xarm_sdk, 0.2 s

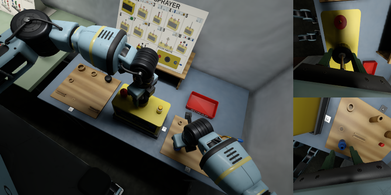R 433 -306 88, -1 0 -100, 66 -75 -1, 46. L 479 -70 220, -1 0 -100, 98 -21 -1, 57. Base. Camera 222 -203 769, 43 19 -88, 49 -87 6
right.set_servo_cartesian([432.6, -305.5, 88.5, -179.7, 0.1, 41.5])
right.set_gripper_position(355)
left.set_servo_cartesian([479.2, -70.3, 219.6, -179.2, 0.0, 78.1])
left.set_gripper_position(439)
base.move(0.0, 0.0, 0.0)

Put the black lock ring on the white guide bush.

right.set_servo_cartesian([432.5, -305.4, 88.5, -179.7, 0.1, 41.5])
left.set_servo_cartesian([479.2, -70.3, 215.6, -179.2, 0.0, 78.1])
left.set_gripper_position(363)
base.move(0.0, 0.1, 0.0)
